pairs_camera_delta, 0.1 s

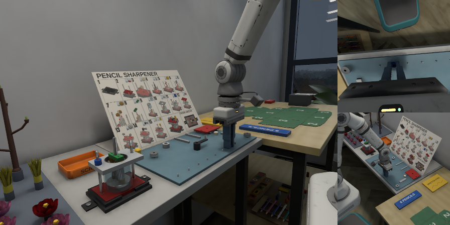R 191 99 631, 4 98 19, -71 16 -68, 12. Camera 245, -5 -98 -19

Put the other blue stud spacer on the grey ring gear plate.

position x=-1 y=-10 z=-2 rotation rx=+0.1 ry=+0.0 rz=+0.0 grip=-12
